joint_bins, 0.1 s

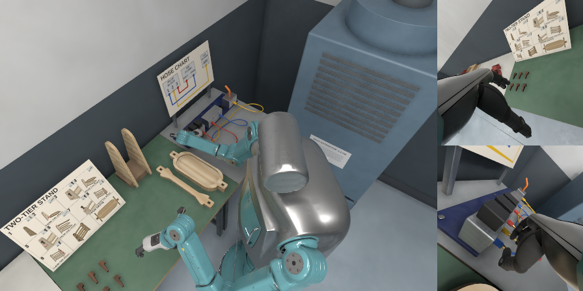R joints 11 19 28 80 -30 -102 97, 276 -598 55, -3 -10 -99, -69 -72 9, 13, tips 17 27 106, 18 67 108, 6 44 74. L joints 45 8 -41 113 11 -112 45, 469 62 286, 0 0 -100, -100 0 0, 96, tips 15 12 123, 21 -106 124, 4 -106 125. Torso joints 458. Base. Camera 294 417 1315, -9 -61 -79, -99 15 0

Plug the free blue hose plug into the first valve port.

124 123 132 148 122 117 117 34 128 128 128 128 128 128 128 128 128 128 128 128 128 128 128 128 255 128 128 128 128 128 128 128 128 128 127 128 128 128
